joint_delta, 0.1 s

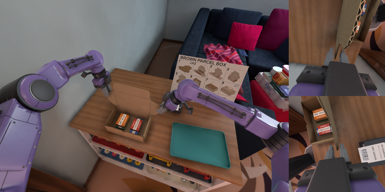R joints 65 48 106 102 -76 -74 4, 537 -109 961, 18 45 -88, 91 -42 -3, 22. L joints 107 6 24 44 7 -84 -77, 652 185 981, -8 -14 -99, -94 34 3, 23. Torso joints 815. Base. Head -2 48. Camera 129 -3 1529, 67 -3 -75, -4 -100 0

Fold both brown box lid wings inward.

R482489507493481505501499 L497500497514491525491499 T501 B500500500 E499500
